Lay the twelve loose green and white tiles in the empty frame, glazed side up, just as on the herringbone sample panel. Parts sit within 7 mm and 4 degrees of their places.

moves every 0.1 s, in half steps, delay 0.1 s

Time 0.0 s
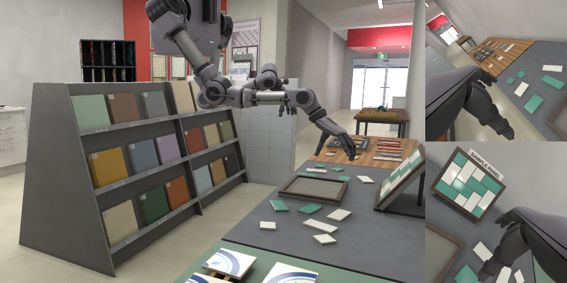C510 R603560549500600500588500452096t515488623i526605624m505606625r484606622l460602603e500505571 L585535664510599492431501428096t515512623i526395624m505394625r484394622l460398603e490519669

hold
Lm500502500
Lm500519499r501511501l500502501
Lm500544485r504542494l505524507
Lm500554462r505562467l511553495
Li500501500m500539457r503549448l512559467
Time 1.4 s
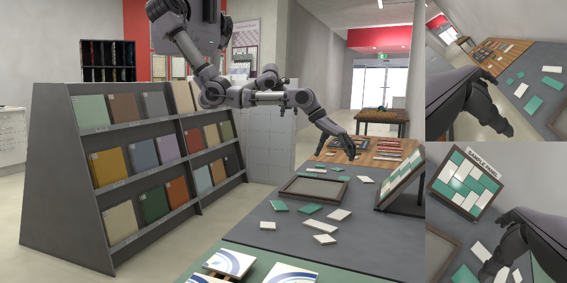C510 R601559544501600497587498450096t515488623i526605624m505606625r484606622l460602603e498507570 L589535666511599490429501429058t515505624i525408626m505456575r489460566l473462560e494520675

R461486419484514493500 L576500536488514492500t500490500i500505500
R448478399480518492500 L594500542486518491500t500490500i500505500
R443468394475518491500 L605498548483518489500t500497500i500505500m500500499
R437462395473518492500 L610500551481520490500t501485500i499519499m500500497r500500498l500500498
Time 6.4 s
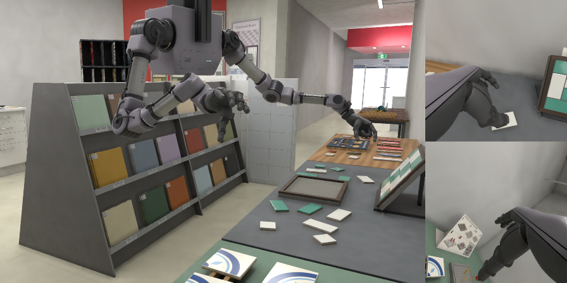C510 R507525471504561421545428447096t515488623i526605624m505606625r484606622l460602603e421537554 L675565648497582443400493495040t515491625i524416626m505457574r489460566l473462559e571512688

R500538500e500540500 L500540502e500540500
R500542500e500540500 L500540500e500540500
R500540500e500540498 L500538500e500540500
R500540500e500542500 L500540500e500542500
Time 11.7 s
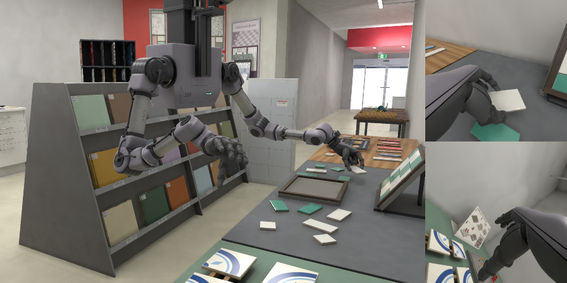C510 R507555471504561421545428447096t515488623i526605624m505606625r484606622l460602603e421569553 L655594636520582447408498462028t515484624i523426625m505455563r488458556l472461551e551559693

L393500463500442492500
L391502461503442493500
L392502459505444495500
L394502459505444495500
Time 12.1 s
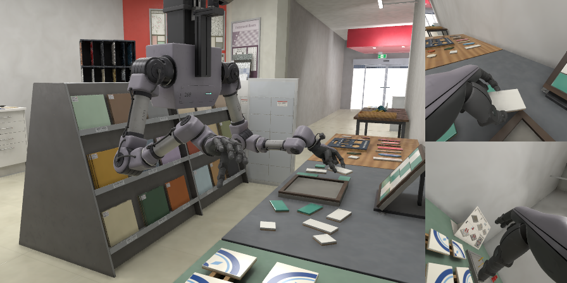C510 R507555471504561421545428447096t515488623i526605624m505606625r484606622l460602603e421569553 L633594629545581463432504427029t515484624i523426625m505455563r488457556l472460551e528572674

L403504461505448495500
L416506466503456497500
L438510473504468499500
L461516482504478499500
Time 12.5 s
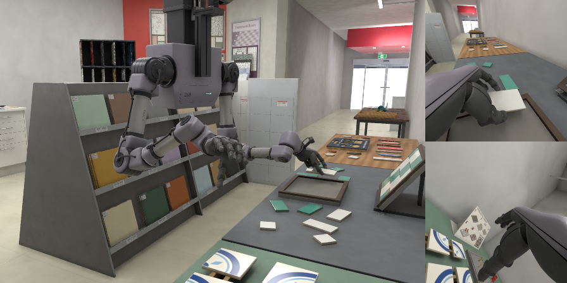C510 R507555471504561421545428447096t515488623i526605624m505606625r484606622l460602603e421569553 L615595622557580482459508409029t515484624i523426625m505455563r488457556l472460551e512574653

L479518490502488500500
L493516495
hold
L500504500
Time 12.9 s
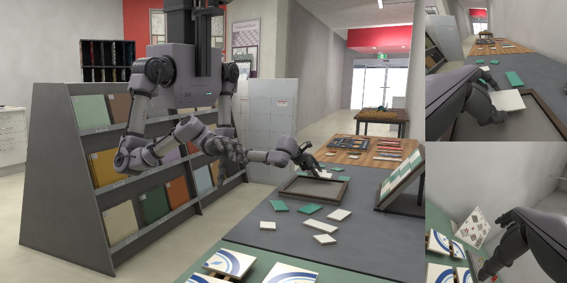C510 R507555471504561421545428447096t515488623i526605624m505606625r484606622l460602603e421569553 L613598621558580486465509407029t515484624i523426625m505455563r488457556l472460551e510574650

hold
hold
L500504498498498502500
L501508496497498505500
L501512496497498505500
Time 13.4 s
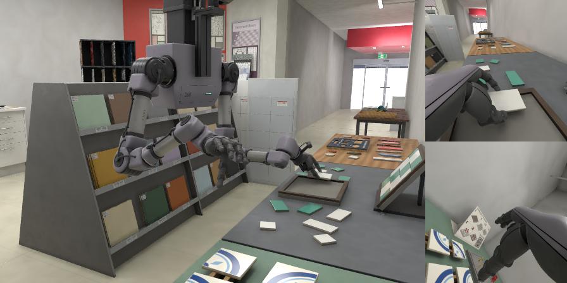C510 R507555471504561421545428447096t515488623i526605624m505606625r484606622l460602603e421569553 L613599621557581485465508407029t515484624i523426625m505455563r488457556l472460551e511574650

L500514500
L498514502
L500512502t502489499i499510499
L502508502t501496500i500503500
